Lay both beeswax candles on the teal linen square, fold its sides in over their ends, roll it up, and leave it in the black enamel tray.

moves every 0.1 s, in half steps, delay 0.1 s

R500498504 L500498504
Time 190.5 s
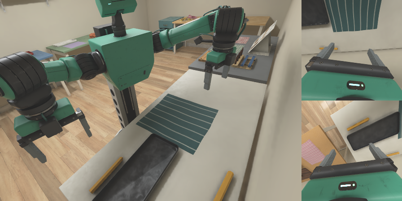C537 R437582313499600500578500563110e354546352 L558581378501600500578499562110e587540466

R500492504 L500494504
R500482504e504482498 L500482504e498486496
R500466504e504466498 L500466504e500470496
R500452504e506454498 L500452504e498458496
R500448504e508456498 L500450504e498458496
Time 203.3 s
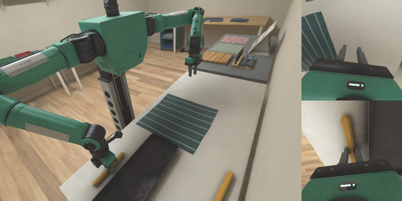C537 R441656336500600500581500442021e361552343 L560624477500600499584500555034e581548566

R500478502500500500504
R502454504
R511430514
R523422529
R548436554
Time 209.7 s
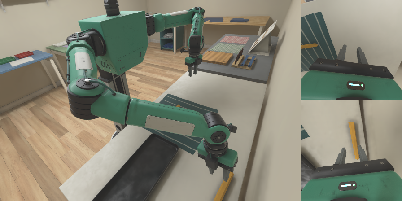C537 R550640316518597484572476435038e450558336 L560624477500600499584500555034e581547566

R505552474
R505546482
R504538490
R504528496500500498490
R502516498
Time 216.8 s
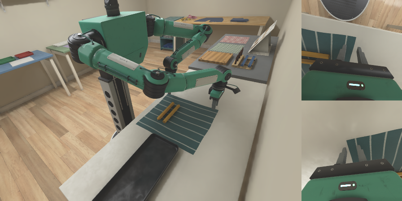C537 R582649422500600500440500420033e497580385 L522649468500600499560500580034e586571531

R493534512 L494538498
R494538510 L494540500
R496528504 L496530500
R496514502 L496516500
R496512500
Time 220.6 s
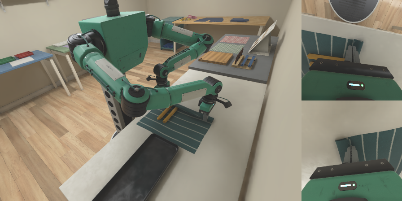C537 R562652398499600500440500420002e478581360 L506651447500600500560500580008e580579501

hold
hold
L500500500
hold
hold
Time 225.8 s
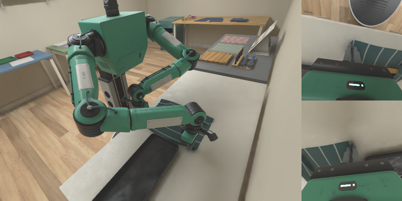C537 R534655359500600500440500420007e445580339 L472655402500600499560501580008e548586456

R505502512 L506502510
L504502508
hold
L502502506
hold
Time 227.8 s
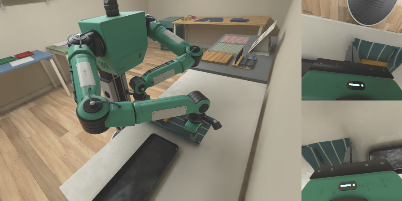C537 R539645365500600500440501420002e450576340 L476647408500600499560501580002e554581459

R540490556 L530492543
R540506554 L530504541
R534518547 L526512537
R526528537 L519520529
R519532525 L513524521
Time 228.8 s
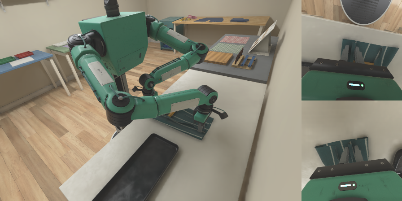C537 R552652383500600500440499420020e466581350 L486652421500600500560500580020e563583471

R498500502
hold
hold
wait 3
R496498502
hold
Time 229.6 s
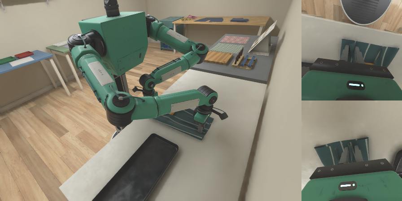C537 R552653383500600500440500420020e466582350 L486652421500600500560501580020e563583471

R498498500
hold
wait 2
R496472504500502500500 L500476502500514500500
R490448506500508500500 L502454508500534500500
R465440516500524498500e477474477 L513444525500560500500e526438505
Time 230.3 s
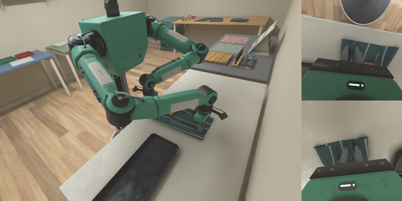C537 R552651383500600500439500421020e466581350 L486651421500600500563501577020e564582471

R435446525500542500500 L526448547500582498506
R411466534500550500500 L537464566500590498500
R396488541500552500504 L546484582500592500504
R388500543502552500500 L548496582500592500500e549454568
R388500545502552502503 L545502578500594500504e539452562
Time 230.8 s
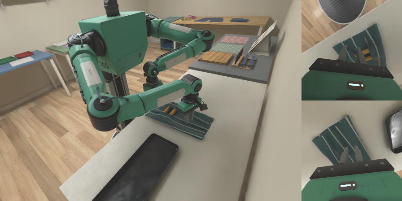C537 R536640388501600499418500443020e453578342 L493640432500600499597500524030e574567479

R390500547500552502500 L537510566502592498500e530460551
R390500551500552502503 L530518555500586498500e522468541
R397502563502550500500 L520530535500558500500e509494526
R403502572500552500504 L511536518502526500500e505512514
R415502574500552502500 L502524506502508500500
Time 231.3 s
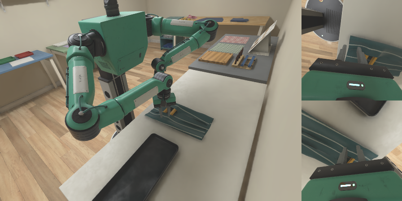C537 R504640402501600500400501493030e436584338 L504644450500600499582500443034e581558492

R427502573502550502500 L500508502
R437508569502544502500e501542520
R446516556500534502500
R464532538500520502500
R481540521500506500500
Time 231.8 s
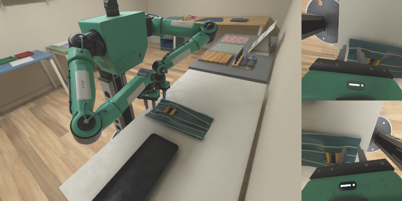C537 R485642419500600500406500535034e434595342 L504648451500600500580500440034e581560492

R492528508
hold
hold
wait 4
L498500500
hold
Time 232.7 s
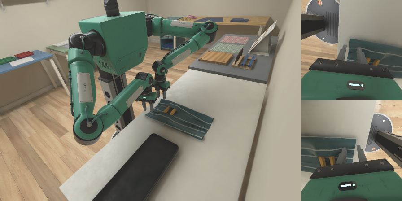C537 R483648422500600500407500538034e432599344 L504647451500600500580500440034e581560492

hold
hold
R498520502 L498520504
R496538502 L498538504
R496540502 L498540502
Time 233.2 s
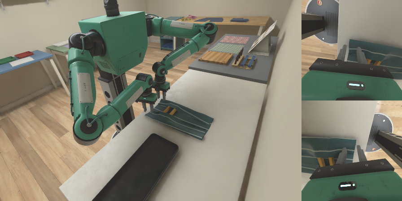C537 R483651422500600500407500538034e432599344 L504651451500600500580500440034e581562492

R498528502 L498528502
R498516502 L498516502
hold
L500506502500500500500
hold
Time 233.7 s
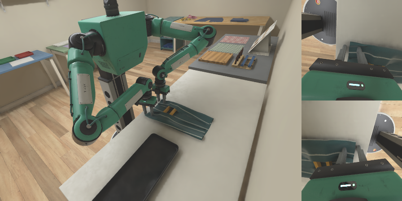C537 R482655422501600500407501538034e430602345 L504655451500600499580499440034e580566491

R500508502500500502492 L500504502500500502492
R502506500 L502504500
R504504500500500504490 L506502498500500500484
R508502498 L506502496
R508504498500500502492 L506502496502500500491
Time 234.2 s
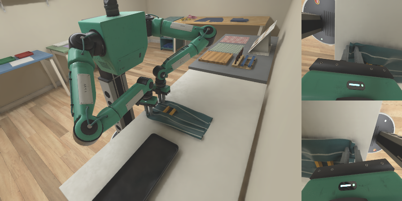C537 R484655422500600500407500537016e431602345 L505655450500600499580499440016e580566492

R508504496 L508502496
R508504496500500500495 L508502496500500502495
R510504496500500500495 L510502496
R510504498 L510504496
hold
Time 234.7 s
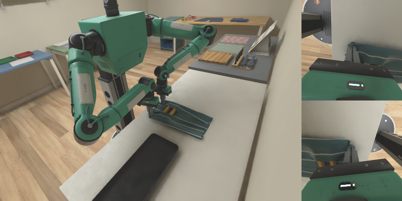C537 R486655421500600500407500537003e431601345 L507655449499600499580500440002e581565493

hold
hold
hold
hold
R502486498e508488494 L504486500
R506470496 L508468498
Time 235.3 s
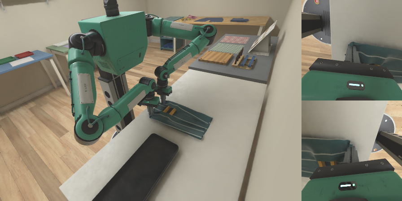C537 R486655421500600500407500537003e432601345 L507655448500600500580500440002e581565493

R512460491 L512458493e506462504
R517458487 L515458487
R525460481 L525460481
R535466472 L537466474
R546472464 L547474466
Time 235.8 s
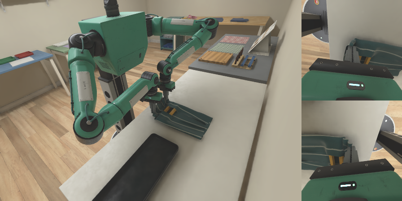C537 R492645416500600500407500537003e435596343 L513645444500600500580500440002e583556494

R552480458 L552482462
R552494456e510478494 L554492460
R552504456e510482496 L554504460
R546516462e510492500 L550516464
R539524468 L543524470
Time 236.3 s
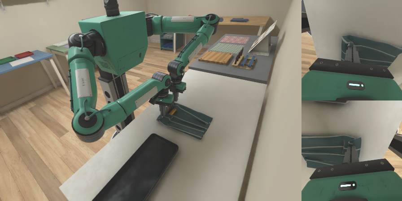C537 R506643405500600500407500537003e438590341 L527643433499600500580500440002e584551498

R529528475 L531528479
R521530481 L521530485
R512530489 L512530491
R506528496500500498517 L506528496500500498518e495512488
R502518500 L502518500
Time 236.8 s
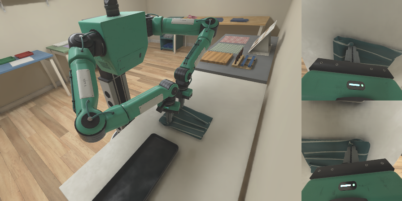C537 R512651400500600500407500537003e439592342 L534651428500600500580500440002e584556497

R500508500 L498508500
L498502502
R498500502
hold
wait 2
R500472500 L500472500
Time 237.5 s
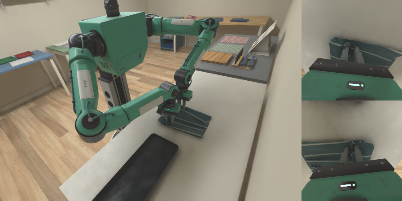C537 R513653399500600500407500537020e439593342 L534653428500600500580500440020e583556496

R508446496 L506446496
R531438481 L527438479
R554448462500500502506 L552444460500500500506
R578468445e542470502 L576464441e498482492
R589488436500500500505e546476508 L587488432500500500509e493496480
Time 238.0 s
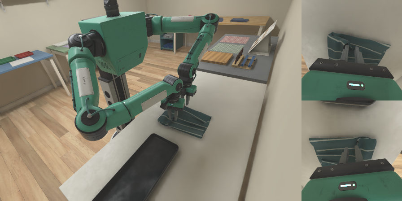C537 R519642395500600500407500537026e443588341 L540641423500600500580499440021e584550497

R589496436e549484514 L587498432e491508474
R580500441498500498503e547488516 L579498439498500500504e489514472
R570504449e526494511 L568504445e489518470
R560514457e541500520 L556516456e487524467
R539530472e531508521 L537530470
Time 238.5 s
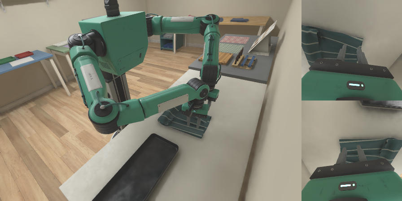C537 R540641380500600500407500537034e455583344 L561640407500600500580500440034e582551491

R519540485 L519538485
R506528496 L506528496
L500508500
hold
R496500502
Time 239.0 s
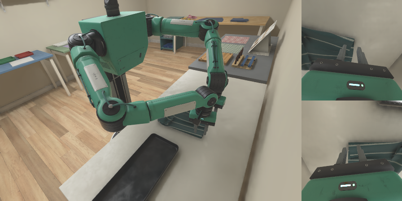C537 R548648374500600500407500537034e459585347 L568647401500600499580500440034e580556487

hold
hold
hold
hold
hold
R504518502 L498518508
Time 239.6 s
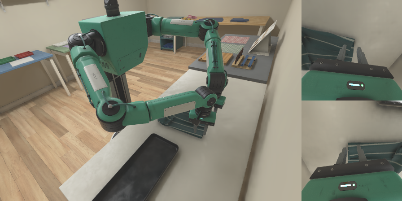C537 R548648374500600500407500537034e458585347 L568647401500600499580500440034e580556487

R508538504 L499538512
R506540504 L500542510
R504528502 L500530504
R498514502 L498516502
R496506502
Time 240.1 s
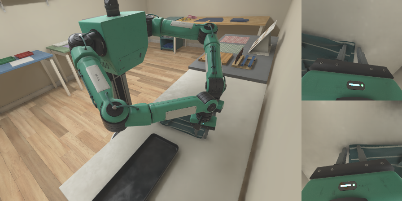C537 R550655374500600500407500537034e460588350 L568655402500600499580500440034e579561487

hold
hold
R494504502500500500492 L496502504500500500491
R490502504500500500484 L492502506500500500483
R488502505 L490502508
R488502505500502500491 L490502506500500500491
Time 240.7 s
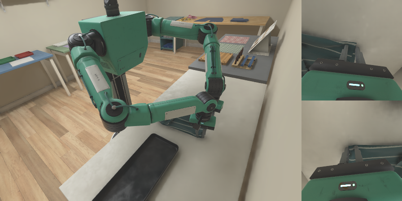C537 R549655375500600500407500537018e459588350 L568655403500600499580500440018e579561488

R488502505 L490502508
R488502505500500500495 L490502508500500500495
R488502507500500500495 L490502508
R488502505 L490502508
R490502502
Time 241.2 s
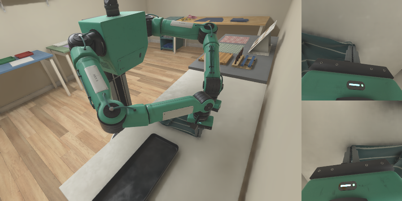C537 R547655376500600500407500538005e457589349 L565655404500600499580500440002e580561489

hold
hold
R494472502 L496470506e504478504
R490442506 L492438508e508460510
R483424513 L485422513e509454512
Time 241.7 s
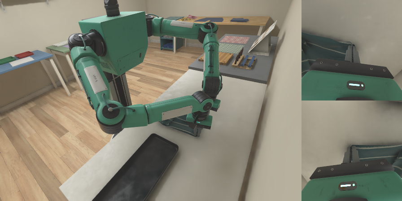C537 R546653376500600500408500538005e457588348 L565653405500600499580500440002e580559489

R475424521 L475422519
R465426528 L465424526
R456428536 L455428534
R442430547 L442432543
R428434557 L430436551e505456524
